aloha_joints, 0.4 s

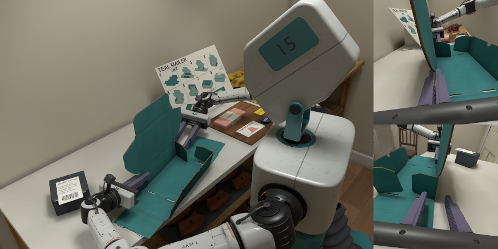R joints 84 50 -99 67 -16 69 -98, 551 -164 838, 2 93 -36, 100 -2 0, 45. L joints 73 44 -85 70 -18 62 -95, 550 74 851, 0 -97 -22, -100 0 0, 2. Torso joints 206. Base. Camera -58 747 1606, 45 -72 -52, -86 -50 -5
[1.282, 0.761, -1.484, 1.224, -0.321, 1.081, -1.657, 0.02, 1.466, 0.876, -1.731, 1.161, -0.276, 1.204, -1.705, 0.35, 0.206, 0.000, 0.000, 0.000]

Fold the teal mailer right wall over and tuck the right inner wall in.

[1.276, 0.759, -1.484, 1.217, -0.320, 1.084, -1.663, 0.00, 1.480, 0.889, -1.732, 1.127, -0.299, 1.241, -1.694, 0.55, 0.206, 0.000, 0.000, 0.000]
